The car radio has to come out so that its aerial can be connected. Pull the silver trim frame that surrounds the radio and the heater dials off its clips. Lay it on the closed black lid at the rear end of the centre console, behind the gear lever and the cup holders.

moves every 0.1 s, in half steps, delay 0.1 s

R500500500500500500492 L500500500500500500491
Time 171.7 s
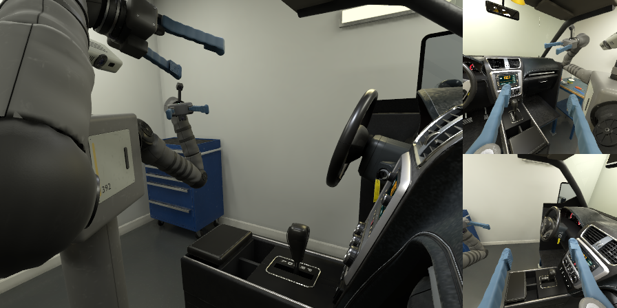C511 R484476391568529567573477436124e462513288 L463504478537507407407509464124e458581531

R510504498500504502500 L514504497502498502500
R526510495502510504484 L536508492502496504483
R546520492504518508500 L565514485504492508500
R561530487506526510477 L593520477506488510475
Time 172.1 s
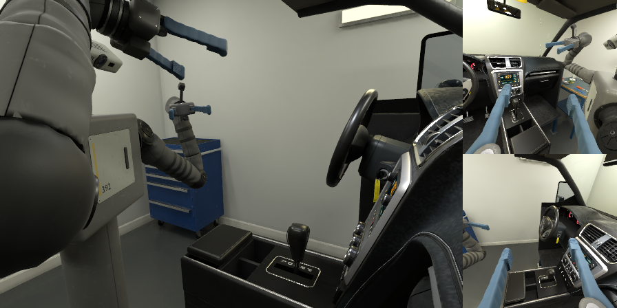C511 R487478390571530564570479432115e462513288 L468505477539509408408508462108e456582531

R571538484509532512500 L611528468509486514500e486508503
R575546480509534512492 L620532462509484514492e492504502
R573550480511536511500 L622536456509482516500e498500502
R569556479509536514492 L620540452509480516491e502496502
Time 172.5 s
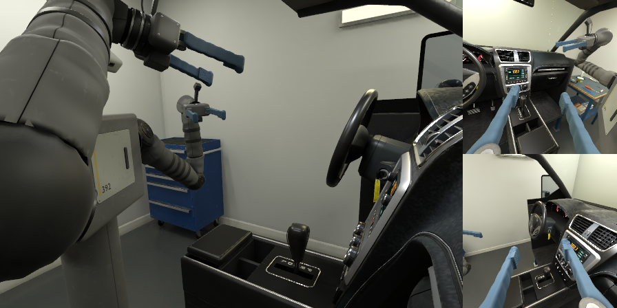C511 R500485387580532551557488419093e462514288 L487510471544517412411502455090e455582532

R565558479509538514500 L618542448511480513500e510492501
R563562477509538514492 L615544446511480513491e518488499
R561564477509538512500e504494504 L613546442511480513500e524484497
R557568475509536512492e496484500 L611548440509480514491e532484492
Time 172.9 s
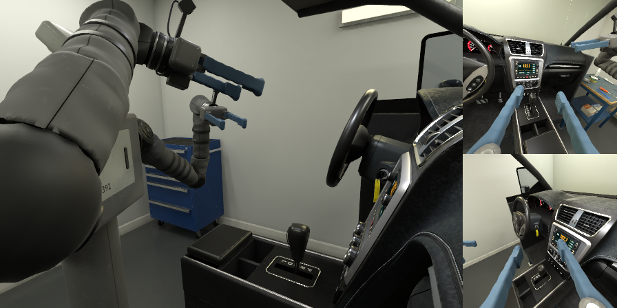C511 R511496384586537535539496408077e463514289 L507518461551527419416497446072e457580532

R555570475509536512500e492470496 L607548437509480514500e537484486
R553572473509536512492e490462499 L605550437507480514492e543484478
R553576473509538512500e494460504 L603552433507482514500e549486472
R551580471509538512492e501462510 L603554433507482514491e552488463
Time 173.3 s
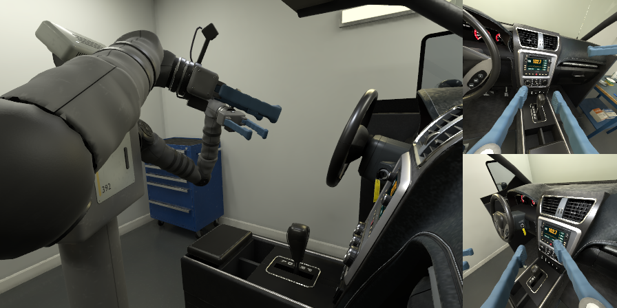C511 R521508379589541517518503402061e462508289 L526527450557536426422493437056e465577529

R551582473509538512500e503454516 L603554431509482512500e554490455
R549584474509536512492e501440520 L601556431509482512491e553492447
R549586472508536510500e501428528 L599556429506484510500
R549590470506538510500e506428536 L599558429506484510500e548488450
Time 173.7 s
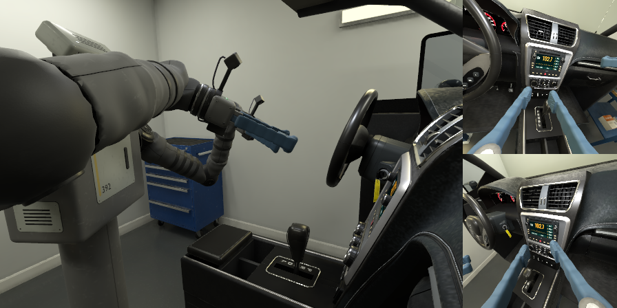C511 R531525374588547498492510401046e462499292 L545538437561545434430491429038e474576520

R548594468506538510500e514436547 L596558427506484510500e544474466
R548596468506538508500e523450555 L597560429504484508500e543466472
R548596468506536508500e531462561 L597560431504486506500e541468470
R551596469504536506500e537478564 L597562431502486506500e540472462
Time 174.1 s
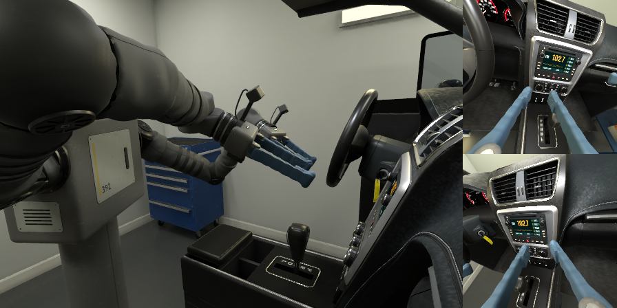C511 R539539369584551482472512405046e466490301 L560547426563550440436490424038e482571514

R553596469502534504500e541488566 L597562433502488504500e540476454
R553596469500532502500e545502568 L597564435500488502500e536480452
R551588471500528500500e541508566 L593562443498490500500e529494446
R549578474498524498500e539512562 L588556452498492498500
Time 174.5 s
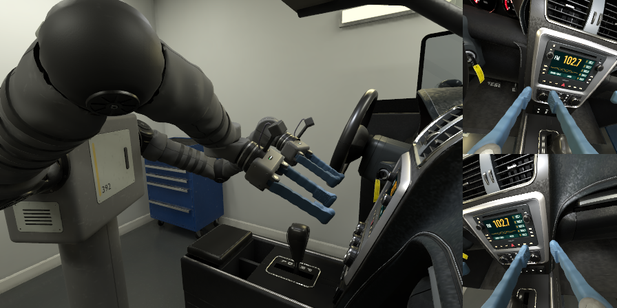C511 R548556364578553466454513412046e473489313 L576558415566552445441489420038e488567506

R543562480496518498500e533512554 L572546462496494496500
R535548484496514496500e526512545 L559538471496496494500
R524532491e518510531 L539526482
R512518495498504498500 L522514491
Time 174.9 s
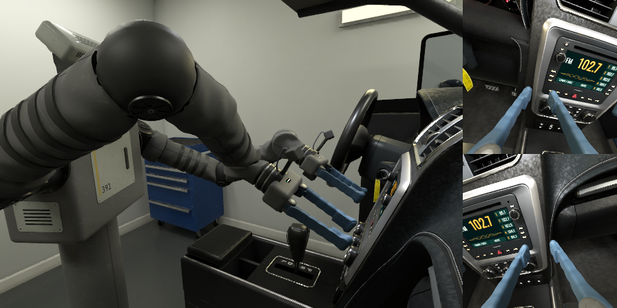C511 R554565361575550458445512417046e478491321 L587565409568550446443489419038e490569498

hold
R500500500 L502500500
hold
hold
hold
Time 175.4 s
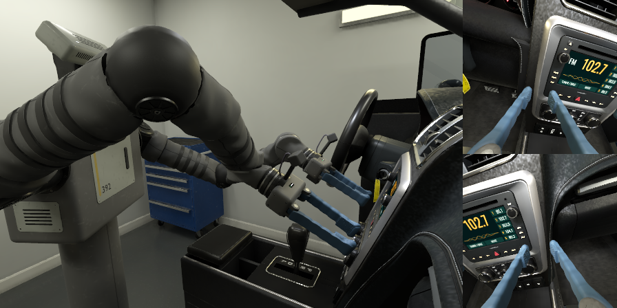C511 R555566360575550457445511417046e478491322 L588566409568549446443489418038e490570497

R512510497 L512508495
R524520493 L522516491
R529524489e508516502 L527520485
R525518487 L525516485
R519510489 L519510487
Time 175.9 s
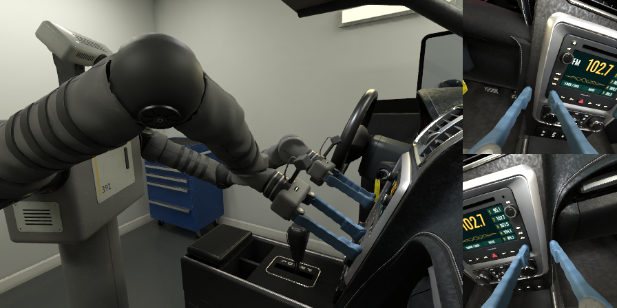C511 R559569359575550457445511417046e479494322 L592568407568549446443489419038e491570494

R513506489 L515506489
R510504492
R510504492500500500460 L508504496500500500462
R510504494500502500460 L508504496
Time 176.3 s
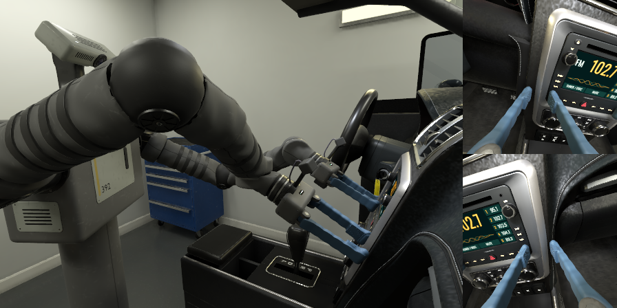C511 R560569358576550458446512417045e479494321 L593569406568549445443488419038e491570492

R510504494500502500460
hold
R510504492500502502464
hold
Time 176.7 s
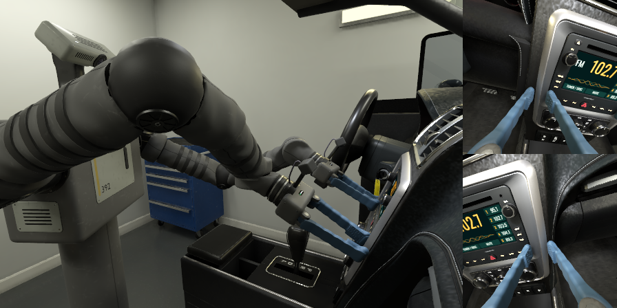C511 R560569358576549458446512417034e479494321 L593568406568549445443488419026e491570492

hold
hold
R500500500 L500500500
R488496507 L490496506
R481492513 L483492511
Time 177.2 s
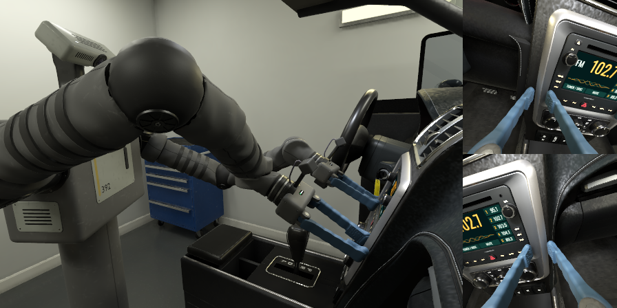C511 R560569358576550458446512417034e479494321 L593568406568549445443488419026e491570493

R473488517 L475488517
R461482524 L463484524
R467484524 L467484526
R469486522 L467486524
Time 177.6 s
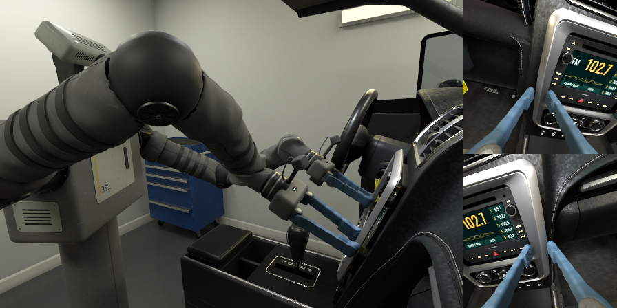C511 R555567361575550458446512417034e479491323 L589567409568549445443488419026e490570498

R467484522 L467482524
R477488515 L477488515
hold
L496498502
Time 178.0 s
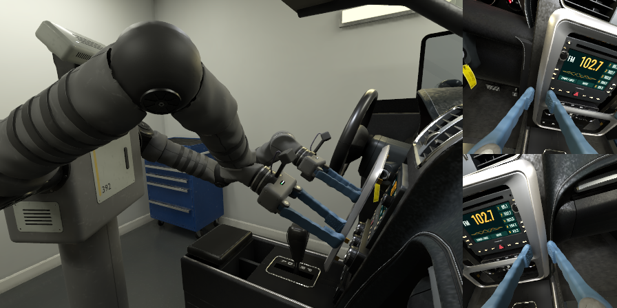C511 R550565365576550458446512417034e478489325 L584564413568549445443488419026e488570502

hold
L500500500500498498500
hold
L500500500
R500500500500504500500
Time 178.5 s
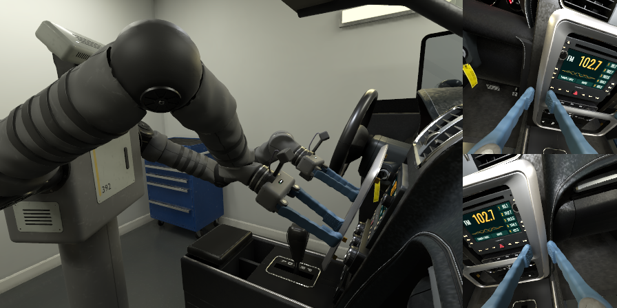C511 R550565365575550458446512417034e478489325 L584564413568549445443488419026e488571502

hold
hold
R494474504502502506500 L490474506504496506500
R484448507507498514500 L477450511509494512500e529428527
R467420516513494523500 L451422524515490521500e540380548
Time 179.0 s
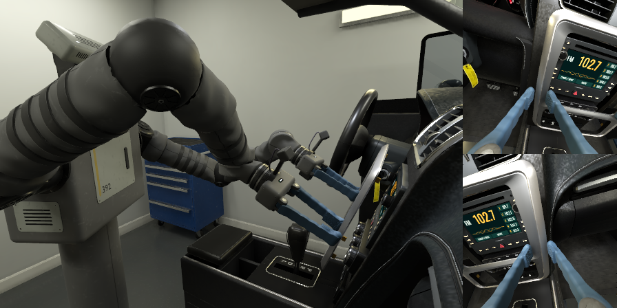C511 R549560365573555460446511417034e477487323 L582559414568552448445488417026e490567503

R449414525517490529500 L430416536517488529500e539358554
R434420535518488533500 L408424551520486535500e525352557
R422434544518486537500 L395442559518486539500e513368553
R416458548516486537500 L385466566518486541500
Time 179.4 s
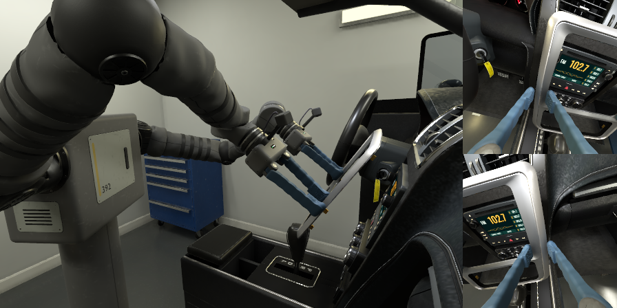C511 R539548370565570470450510414034e469480314 L569548421561567459454488412026e495543513

R412478550516486537500 L381484568516486539500
R411496553516484535500 L379502568514486539500
R411510553514484535500 L379514568514484537500
R413522554514486533500e504510496 L379526568512486535500
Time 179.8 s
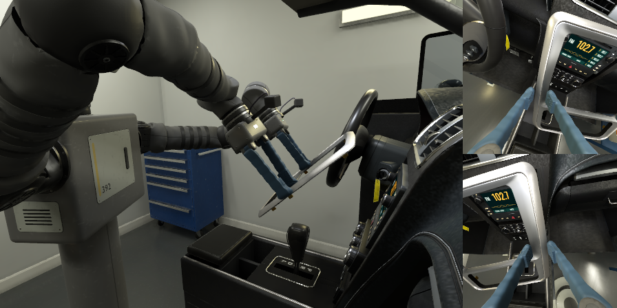C511 R524546379551584483457508410034e467479311 L548547432548583471466488407026e492531521

R413530554512486533500e510516499 L381534568512486535500
R415540554512486531500e516522505 L383542568510486534500
R417546556512486531500 L385546566510486534500
R421552554510486532500 L387552566508486532500
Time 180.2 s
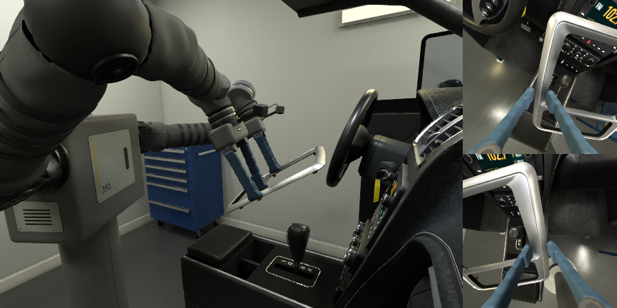C511 R508553390534594494465506407034e469482312 L526555445532593482479489403026e486529530

R421556556509486530500 L389556566508486532500
R425562556507486530500 L391560564506486532500
R425566554507486530500 L393564563508486532500
R429572554507486530500 L395568561505486530500
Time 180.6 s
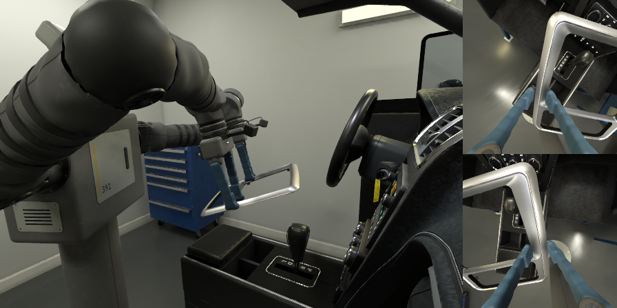C511 R497562398519598499472505404034e475489316 L509564455519597488488490401026e478532538

R431578554507486528500 L399574561505486530500e440536549
R433584553507486528500 L401578559505486528500
R436588551507486528500 L405582557505486528500
R440594549505486526500 L411588555505486528500
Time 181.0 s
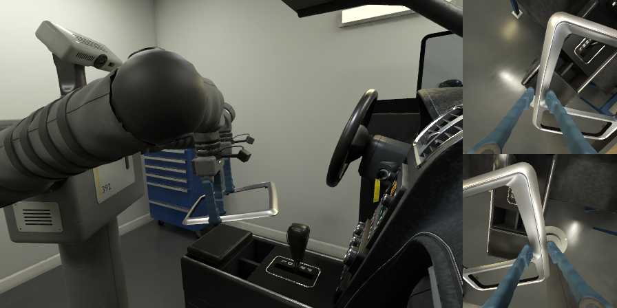C511 R485576407503600504480505402034e481501321 L492577465504600492499492400026e467537547

R446600547505488526500 L416594550503486526500
R454606540505488524500 L426600544503488524500
R464606532503490520500 L440600535503488522500
R475598521503492516500 L457592524503492516500
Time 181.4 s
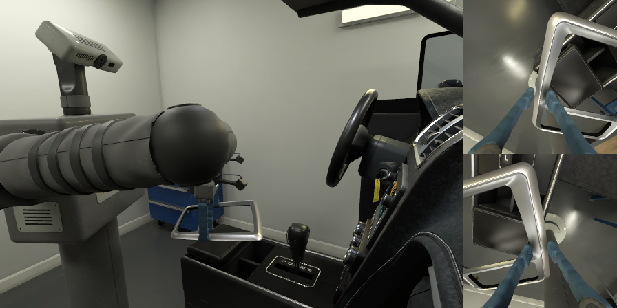C511 R476595415486599506488505401034e486515328 L478596473488599494510495401026e455541554

R487584513501494510500 L473580515501494512500
R494562506500498506500 L486560507
R498544502 L496542502
R500528500 L500526502
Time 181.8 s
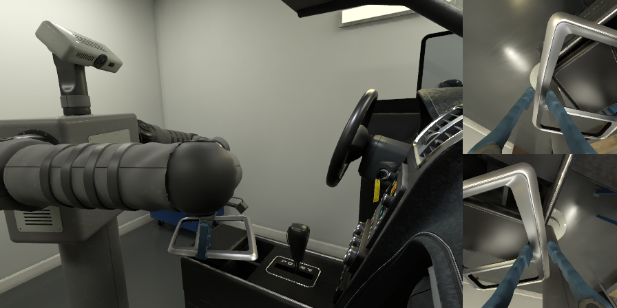C511 R475605416482598507491505401034e487524330 L475606475485599494512496401026e451544555

R498518498 L502518500
R500510500
hold
hold
R500500500 L500500500500500500500
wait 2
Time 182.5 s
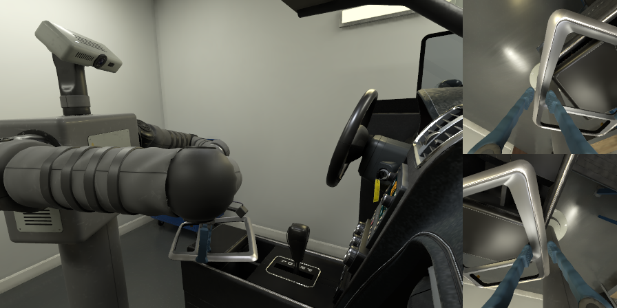C511 R475607416483598507490505401034e487525330 L475607475485599494512495401026e451544555

hold
R500500500500500500518 L502500500500500500518
hold
hold
L500500500
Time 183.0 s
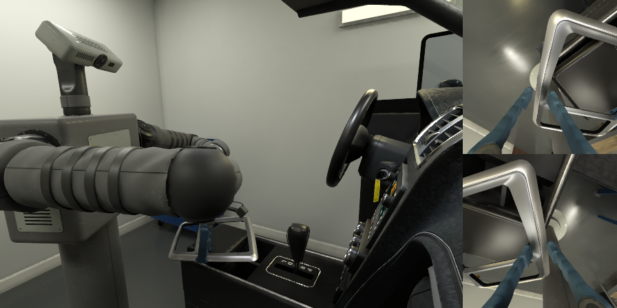C511 R475607416483598507490505401052e487525330 L475607475485599494512495401044e451544555

hold
hold
R500498500500500500513 L500498500500500500512
R502484502 L504484500500502500500
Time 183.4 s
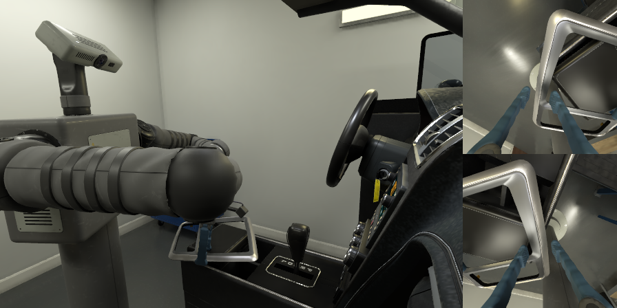C511 R475607416483598507490505401064e487525330 L475607475485599494512495401056e451544555

R506460504502500498513 L510462499500502498513
R517430513504500492500 L524430501502500492500
R527404523507502486500 L536404502503500484500
R540394532511504479500 L550392501503498476500
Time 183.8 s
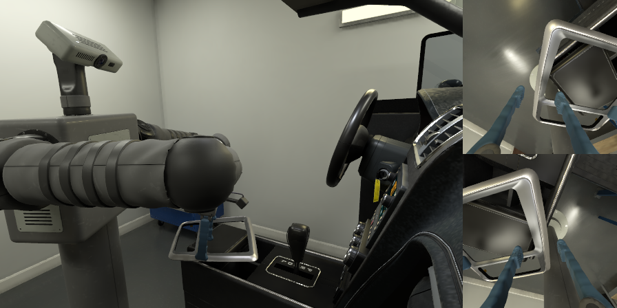C511 R477597418487599509490508401077e487519330 L479597475489599494511495401069e453541555

R548394538515504475500 L560394501503498472500
R550406538515504475500 L562408501503498472500
R546422536513504477500 L558424501503500474500
R531448526509504484500 L540450502501500482500
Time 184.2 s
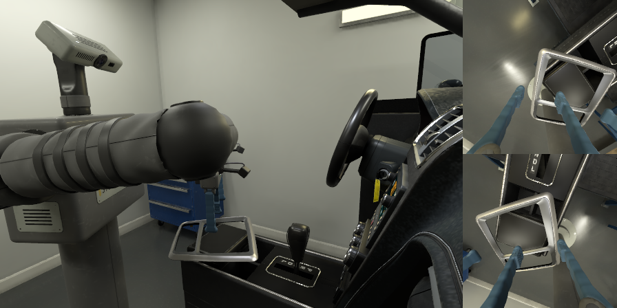C511 R486578425502598518490518402077e486509330 L490579475507600496511495401069e457536554

L522474501
R504492504502500496500
hold
hold
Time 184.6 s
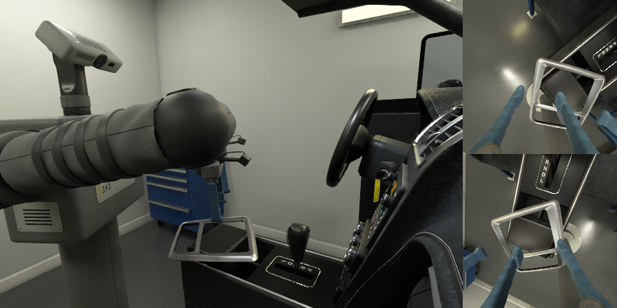C511 R488576426505598519490520403077e486507330 L492577475510599496511495401069e458535554

hold
hold
hold
hold
